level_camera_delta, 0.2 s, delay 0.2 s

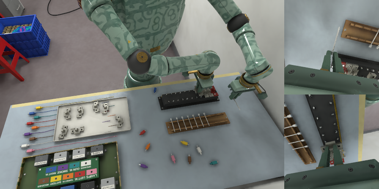R 294 672 462, 12 99 2, -17 0 98, 11. L 463 681 417, 0 100 0, -98 0 -17, 8. Base. Camera 769, 0 84 54, 100 0 0

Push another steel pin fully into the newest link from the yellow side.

R521515505500500499489 L502499500500500500492 B500500500
